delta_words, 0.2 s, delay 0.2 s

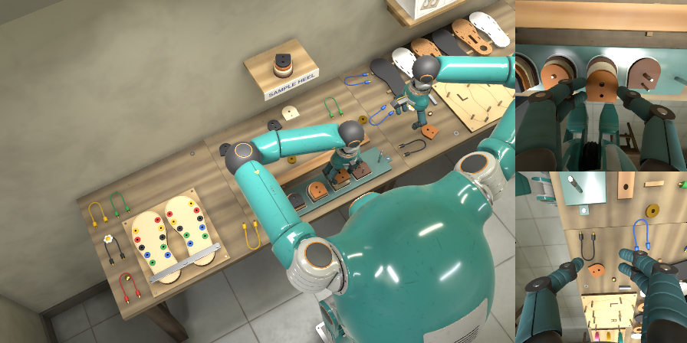R 391 1332 878, 1 100 1, -46 0 89, 50, tips 0 -34 145, 12 33 147, -12 33 146. L 179 1398 720, -2 100 0, 90 2 44, 42, tips 0 31 145, 12 -28 146, -12 -28 147. Base. Camera 1475, -5 88 47, 100 6 0

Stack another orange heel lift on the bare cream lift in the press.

R right 0 open 1t500500500i500500500m500500500 L left 1 down 9 away 1 tipaway 0 close 15t500490498i500509498m500509498 B500500500
